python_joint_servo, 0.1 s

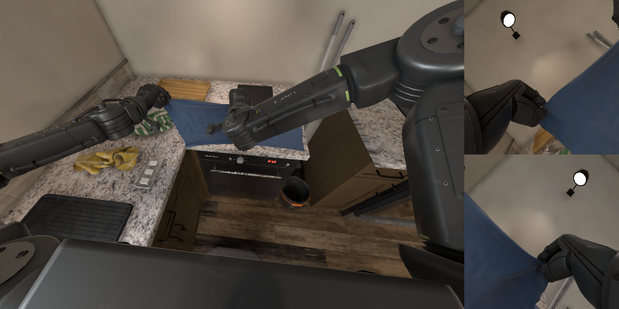R joints 114 9 -123 114 23 -81 124, 555 44 1218, 64 6 -77, 76 8 64, 0, tips 11 41 101, 18 45 105, 3 47 105, -10 41 102, -23 42 92. L joints 56 79 -64 127 9 -40 77, 554 274 1217, 64 -9 -77, -76 11 -64, 0, tips 13 -40 102, 19 -48 106, 4 -45 104, -11 -40 102, -23 -42 92. Torso joints 881. Base. Head 6 54. Camera 126 9 1541, 58 6 -81, 10 -100 0
right.servo_j([1.993, 0.158, -2.146, 1.994, 0.400, -1.415, 2.157])
right.gripper.move(0.000)
right.move_thumb(0.011, 0.041, 0.101)
right.move_index(0.018, 0.045, 0.105)
right.move_middle(0.003, 0.047, 0.105)
right.move_ring(-0.010, 0.041, 0.102)
right.move_little(-0.023, 0.042, 0.092)
left.servo_j([0.984, 1.373, -1.112, 2.218, 0.162, -0.698, 1.339])
left.gripper.move(0.000)
left.move_thumb(0.013, -0.040, 0.102)
left.move_index(0.019, -0.048, 0.106)
left.move_middle(0.004, -0.045, 0.104)
left.move_ring(-0.011, -0.040, 0.102)
left.move_little(-0.023, -0.042, 0.092)
torso.move(0.881)
base.move(0.000, 0.000, 0.000)
head.move(0.100, 0.948)

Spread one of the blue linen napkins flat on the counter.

right.servo_j([1.993, 0.158, -2.146, 1.992, 0.400, -1.414, 2.157])
right.move_thumb(0.017, 0.064, 0.086)
right.move_index(0.016, 0.027, 0.096)
right.move_middle(0.004, 0.038, 0.100)
left.servo_j([0.984, 1.372, -1.112, 2.217, 0.162, -0.698, 1.338])
left.move_thumb(0.017, -0.065, 0.085)
left.move_index(0.016, -0.028, 0.096)
left.move_middle(0.004, -0.037, 0.100)
